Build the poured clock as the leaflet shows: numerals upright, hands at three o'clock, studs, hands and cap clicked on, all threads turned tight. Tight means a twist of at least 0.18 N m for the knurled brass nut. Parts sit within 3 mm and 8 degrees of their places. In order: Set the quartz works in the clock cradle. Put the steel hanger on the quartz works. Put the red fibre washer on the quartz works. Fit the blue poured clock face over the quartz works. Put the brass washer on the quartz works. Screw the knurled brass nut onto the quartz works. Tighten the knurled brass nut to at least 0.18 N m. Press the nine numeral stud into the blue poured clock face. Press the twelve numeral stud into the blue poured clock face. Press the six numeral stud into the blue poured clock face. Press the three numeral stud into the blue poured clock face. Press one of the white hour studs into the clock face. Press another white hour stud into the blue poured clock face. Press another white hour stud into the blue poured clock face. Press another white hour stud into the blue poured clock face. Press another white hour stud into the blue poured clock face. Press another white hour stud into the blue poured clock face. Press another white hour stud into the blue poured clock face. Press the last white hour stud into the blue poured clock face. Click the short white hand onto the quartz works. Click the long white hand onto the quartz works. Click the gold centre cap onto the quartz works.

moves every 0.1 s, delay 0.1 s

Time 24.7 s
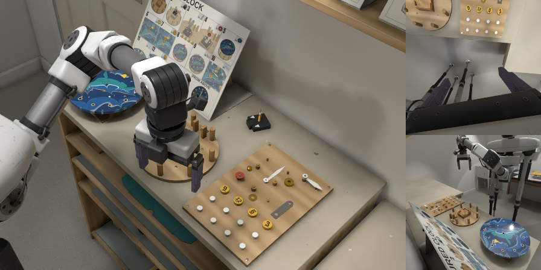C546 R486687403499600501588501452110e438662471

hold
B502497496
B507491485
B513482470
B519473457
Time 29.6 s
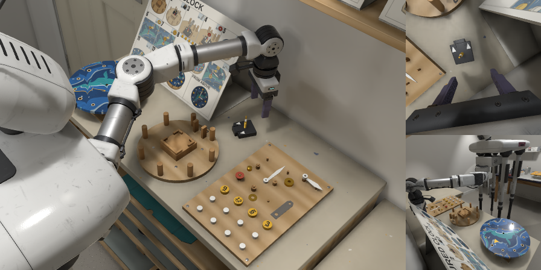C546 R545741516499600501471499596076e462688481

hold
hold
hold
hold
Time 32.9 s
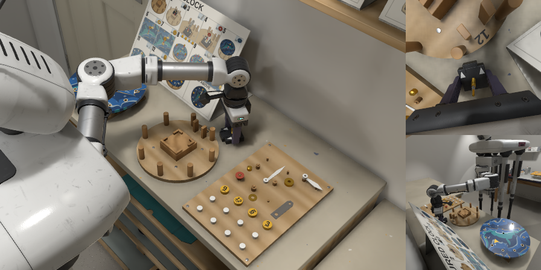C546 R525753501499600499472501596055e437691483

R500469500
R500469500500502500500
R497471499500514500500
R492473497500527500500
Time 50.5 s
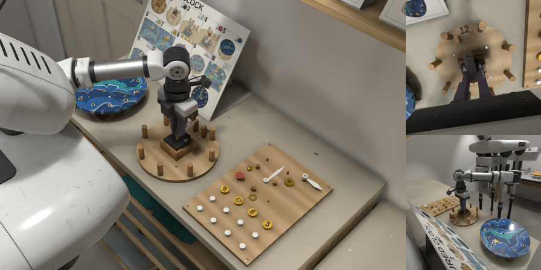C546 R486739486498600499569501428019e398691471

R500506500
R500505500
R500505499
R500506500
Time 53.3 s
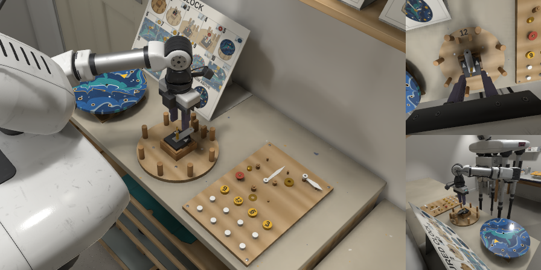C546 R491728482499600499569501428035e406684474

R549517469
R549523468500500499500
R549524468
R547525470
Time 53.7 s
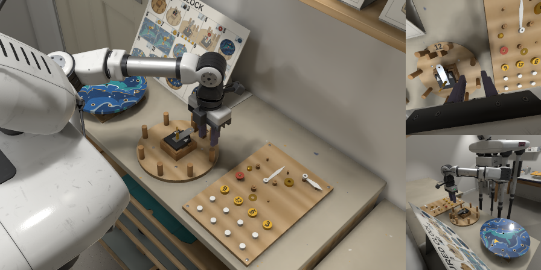C546 R512735469499600500569501428035e426684480

R543526473
R531523480500500499500
R517519489
R506511496
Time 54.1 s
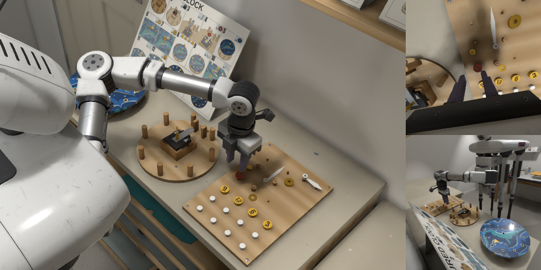C546 R527745459499600500569501428035e441687483

hold
hold
hold
R500508501
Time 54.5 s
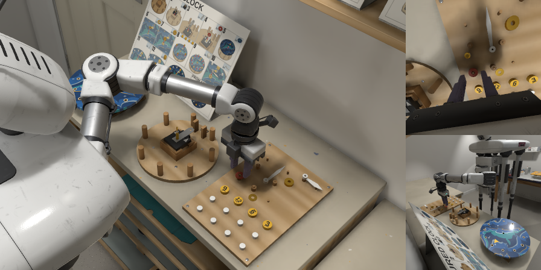C546 R528747458500600500569500428035e442688483

R500514501
R500514500
R500510500500500500477
hold
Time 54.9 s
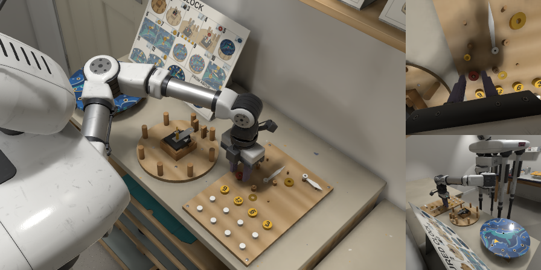C546 R528752458499600500569500428035e442690483

hold
R500500500
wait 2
R500499500
R500490500
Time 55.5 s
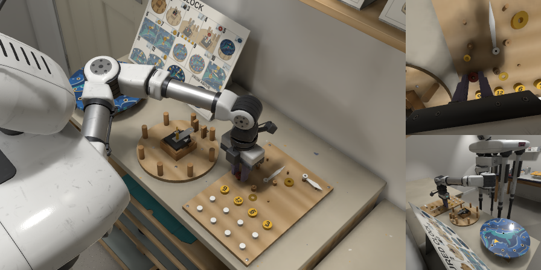C546 R528753458500600500569500428023e442691483

R497481502
R483478511
R467479521
R456478528
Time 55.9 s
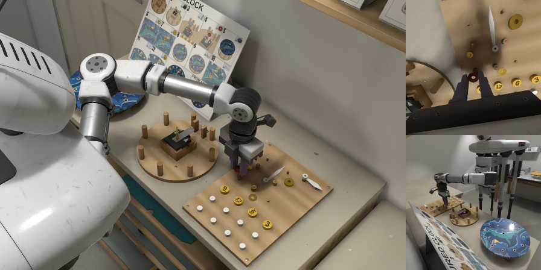C546 R523745462500600500569500428023e433687482

R451477530
R450476531e449493484
R450477531e451493481
R451481530
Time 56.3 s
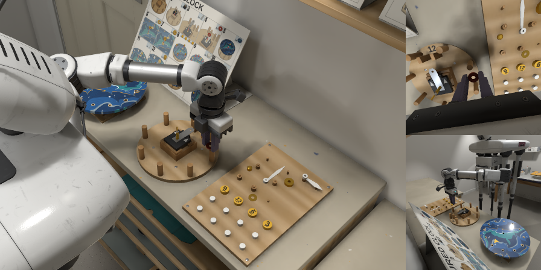C546 R503735474500600500569500428023e410685476

R455487528
R467496520
R481504512500500501500
R492505506
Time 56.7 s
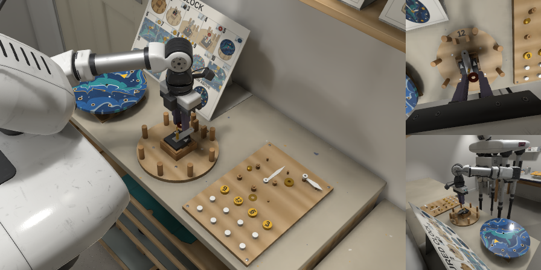C546 R486731484500600499569499428023e398687470

R498502502
hold
hold
R500501500
R500502500
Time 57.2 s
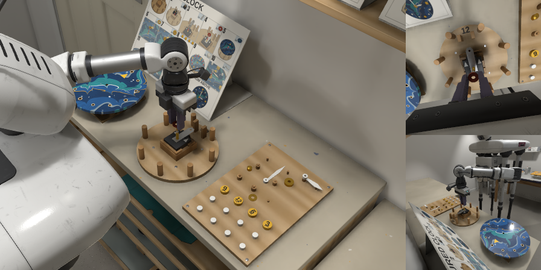C546 R485732485499600499569500428023e398687470

R500503499
R500505499
R500506499
R500506500
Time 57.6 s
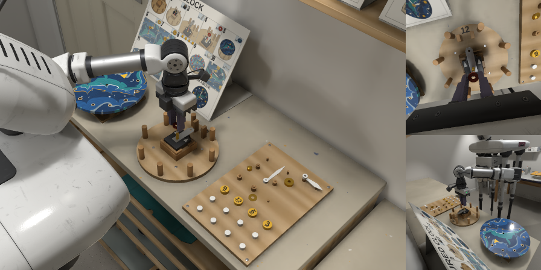C546 R485734485499600499569500428023e397688470

R500505500
R500506500
R500506500
R500506500
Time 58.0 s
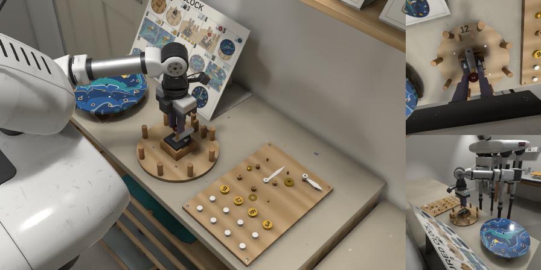C546 R485736485499600499569500428023e397689470

R500505500
R500505500
R500506500
R500506500
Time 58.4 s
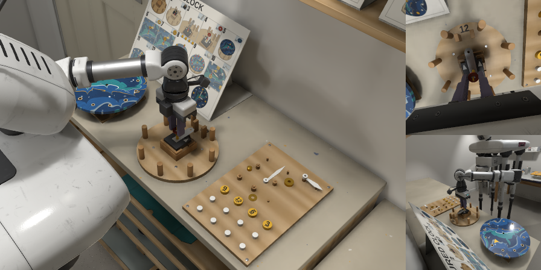C546 R485738485499600499569500428023e397690470

R500506500501500501500
R500506500
R500506500500500500500
R500506500
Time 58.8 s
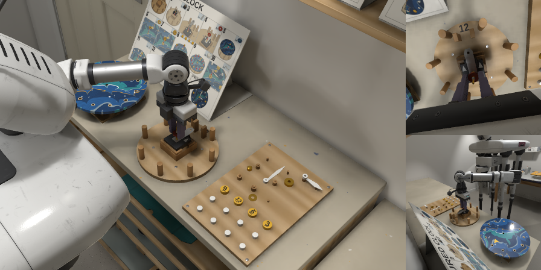C546 R485741485498600500569501428023e397691471

R500506500
R500505500
R500505500
R500506500
